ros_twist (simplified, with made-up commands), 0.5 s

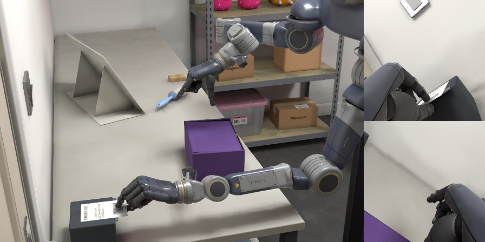R 475 -145 202, 26 -1 -97, 96 -6 26, 71, tips 15 -12 123, 15 105 124, 7 43 74, -10 40 66, -22 39 60. L 752 198 76, 82 -1 -58, -58 1 -82, 0, tips 15 -40 125, 16 -59 126, 6 -44 75, -10 -41 66, -22 -39 60. Base. Camera 826 1270 792, -19 -89 -41, -97 23 -3

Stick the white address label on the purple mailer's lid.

right_twist: {linear: {x: 0.000, y: 0.000, z: 0.000}, angular: {x: 0.00, y: 0.00, z: 0.00}}
right_gripper: {position: 0.071}
right_thumb: {thumb_x: 0.000, thumb_y: 0.000, thumb_z: 0.000}
right_index: {index_x: 0.000, index_y: 0.000, index_z: 0.000}
right_middle: {middle_x: 0.000, middle_y: 0.000, middle_z: 0.000}
right_ring: {ring_x: 0.000, ring_y: 0.000, ring_z: 0.000}
right_little: {little_x: 0.000, little_y: 0.000, little_z: 0.000}
left_twist: {linear: {x: 0.000, y: 0.000, z: 0.000}, angular: {x: 0.00, y: 0.00, z: 0.00}}
left_gripper: {position: 0.001}
left_thumb: {thumb_x: 0.003, thumb_y: -0.017, thumb_z: -0.005}
left_index: {index_x: 0.004, index_y: 0.021, index_z: -0.008}
left_middle: {middle_x: 0.000, middle_y: 0.000, middle_z: -0.008}
left_ring: {ring_x: 0.000, ring_y: 0.000, ring_z: -0.011}
left_little: {little_x: 0.002, little_y: -0.003, little_z: -0.009}
cmd_vel: {linear: {x: 0.000, y: 0.000}, angular: {z: 0.000}}
